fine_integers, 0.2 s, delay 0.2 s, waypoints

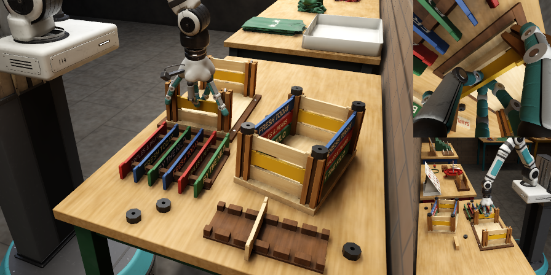R 471 148 96, -2 15 -99, 1 99 15, 4, tips 0 -10 145, 89 -29 145, 7 8 147, -5 8 147, -97 -32 142. Base. Camera 866 -762 558, -32 80 -51, 93 38 0
47121,14811,9605,-74,-31150,-2282,387,0,-967,14532,8887,-2888,14510,661,814,14688,-521,813,14688,-9720,-3190,14178,0,0,0

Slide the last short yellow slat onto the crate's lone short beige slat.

47109,14824,9241,-77,-31140,-2331,636,100,1169,12977,8892,-2900,14503,-387,-899,13345,769,-1061,13129,-10041,-3225,14021,42,29,-1
